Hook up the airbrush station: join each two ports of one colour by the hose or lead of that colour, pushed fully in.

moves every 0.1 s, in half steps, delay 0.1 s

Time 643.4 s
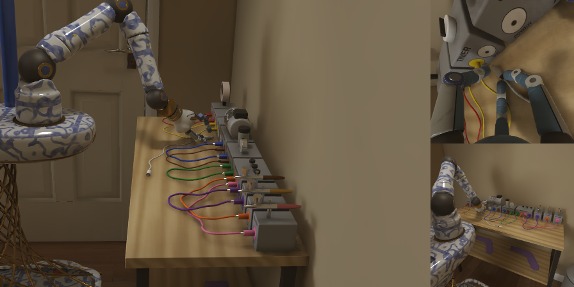C521 R501662695567564537444577469022t500468646i511504646m488505646e420549682

Ri502510502m499508502
R499506496i502511503m498509503
R501506496i502511503m497509503
R501504496
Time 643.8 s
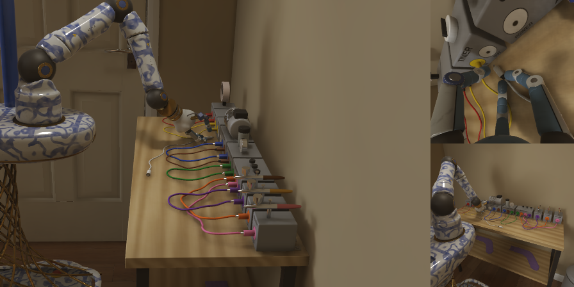C521 R501661695567564537444577469023t500468646i512507646m489507647e420549682

R501508496
hold
R499512496i501498499m499498499
Ri501496499m499496498
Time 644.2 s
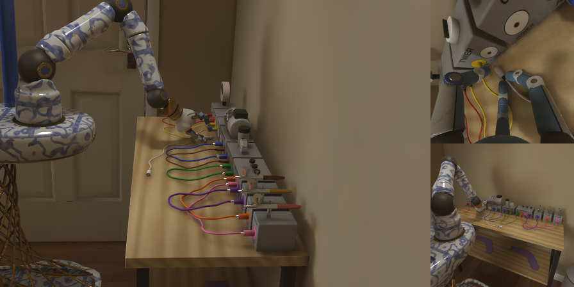C521 R502661695567564537444577469025t500468646i511509647m489509647e420549682

Ri501496499m498496498
Ri502499501m498499499
Ri494498500m507498499
Ri488498499m507499500
